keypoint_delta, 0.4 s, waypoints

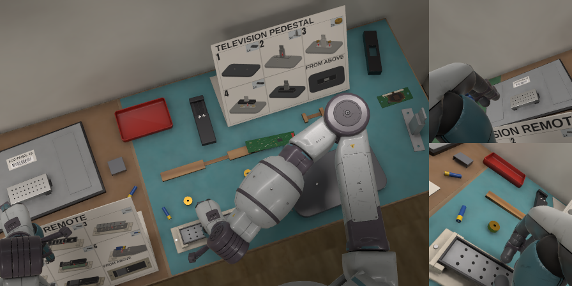R -69 1719 456, 0 100 0, -31 0 95, 9, tips 24 38 133, 26 79 135, 9 54 92. L -487 1420 362, 0 100 0, 61 0 -79, 119, tips 21 14 152, 30 -130 154, 6 -130 154. Base. Camera 1757, -3 92 39, 100 3 0

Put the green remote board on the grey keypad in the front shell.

R507477511500500497497500505t500498500i500502500m500500500 L499501499 B500500500
